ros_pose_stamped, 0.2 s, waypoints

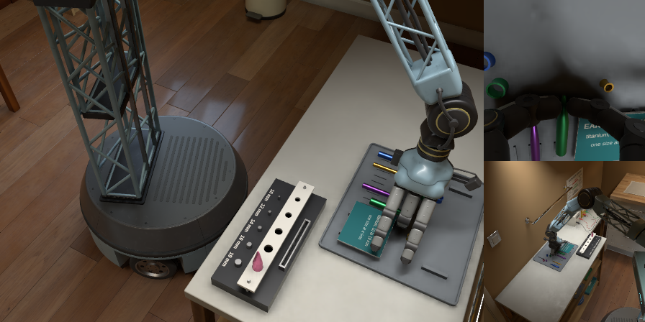R 688 -483 10, -6 -15 -99, -39 -91 16, 4, tips 0 -15 158, 30 124 157, 0 12 161, -30 125 157. Base. Camera 406 -1126 881, -7 66 -75, 100 10 0
pose: {position: {x: 0.6883, y: -0.4833, z: 0.0104}, orientation: {x: 0.976, y: -0.203, z: -0.013, w: 0.077}}
gripper: {position: 0.0043}
thumb: {thumb_x: 0.0000, thumb_y: -0.0153, thumb_z: 0.1578}
index: {index_x: 0.0303, index_y: 0.1242, index_z: 0.1573}
middle: {middle_x: 0.0000, middle_y: 0.0123, middle_z: 0.1606}
ring: {ring_x: -0.0303, ring_y: 0.1249, ring_z: 0.1566}
base: {forward: 0.0000, left: 0.0000, turn_left: 0.000}

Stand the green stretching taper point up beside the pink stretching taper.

pose: {position: {x: 0.6883, y: -0.4833, z: 0.0204}, orientation: {x: 0.971, y: -0.209, z: 0.063, w: 0.096}}
gripper: {position: 0.0000}
thumb: {thumb_x: 0.0000, thumb_y: -0.0138, thumb_z: 0.1561}
index: {index_x: 0.0303, index_y: 0.1192, index_z: 0.1613}
middle: {middle_x: 0.0000, middle_y: 0.0065, middle_z: 0.1571}
ring: {ring_x: -0.0303, ring_y: 0.1189, ring_z: 0.1616}
base: {forward: 0.0003, left: 0.0000, turn_left: 0.000}
